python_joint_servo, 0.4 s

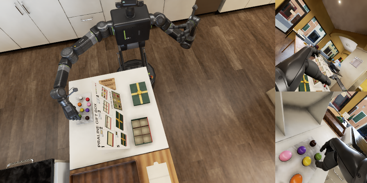R joints 92 59 -81 48 110 -56 -38, 634 -520 884, 8 3 -100, 94 33 9, 22, tips 15 21 124, 15 72 125, 6 43 74, -10 40 66, -21 39 59. L joints 36 45 30 133 98 -61 80, 358 225 1232, 9 -99 5, -96 -10 -25, 96, tips 15 12 123, 21 -106 124, 4 -106 125, -13 -107 122, -28 -104 102. Torso joints 206. Base. Camera 1045 -132 1940, -43 6 -90, 21 98 -4
right.servo_j([1.607, 1.034, -1.417, 0.842, 1.912, -0.978, -0.667])
right.gripper.move(0.022)
right.move_thumb(0.015, 0.021, 0.124)
right.move_index(0.015, 0.072, 0.125)
right.move_middle(0.006, 0.043, 0.074)
right.move_ring(-0.010, 0.040, 0.066)
right.move_little(-0.021, 0.039, 0.059)
left.servo_j([0.631, 0.792, 0.522, 2.324, 1.717, -1.065, 1.404])
left.gripper.move(0.096)
left.move_thumb(0.015, 0.012, 0.123)
left.move_index(0.021, -0.106, 0.124)
left.move_middle(0.004, -0.106, 0.125)
left.move_ring(-0.013, -0.107, 0.122)
left.move_little(-0.028, -0.104, 0.102)
torso.move(0.206)
base.move(0.000, 0.000, 0.000)

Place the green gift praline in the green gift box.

right.servo_j([1.591, 1.035, -1.412, 0.842, 1.917, -0.966, -0.674])
right.move_thumb(0.015, 0.022, 0.124)
right.move_ring(-0.011, 0.040, 0.066)
